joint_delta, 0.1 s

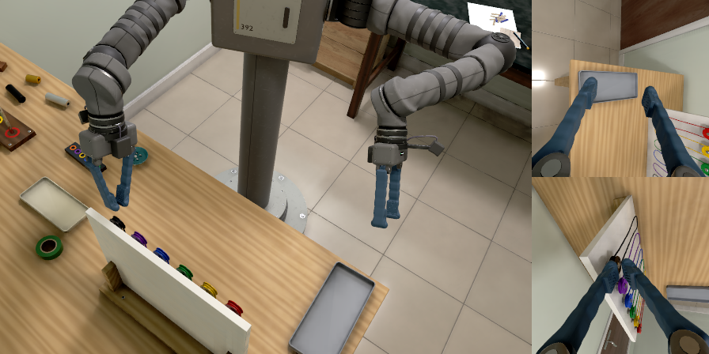R joints 74 19 -37 73 94 -131 16, 727 -186 305, 41 9 -91, -82 47 -32, 6. L joints 101 67 -97 117 -149 88 -85, 607 371 270, 65 16 -74, 72 -46 52, 70. Camera 1189 148 1093, -60 -5 -80, -18 98 8

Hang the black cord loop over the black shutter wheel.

R464561475681570460645540 L500500500500500501500500
